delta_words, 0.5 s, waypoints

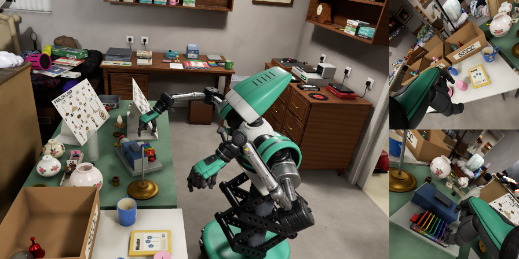R -199 808 1454, -10 99 -5, -85 -12 -52, 39, tips 15 10 124, 15 84 126, 6 44 74, -10 40 66, -21 40 59. L 77 656 834, -1 100 0, 95 1 33, 37, tips 15 -11 124, 15 -83 126, 6 -43 74, -10 -40 66, -21 -39 60. Base. Camera 1701, 4 46 89, 100 -8 0

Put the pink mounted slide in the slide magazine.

R left 1 down 1 tipaway 0 close 1t500500500i500500500m500500499r500500500l500500499 L left 1 down 1 tipaway 0 open 1t499500500i500500500m500500500r500500499l500500500 B548493501
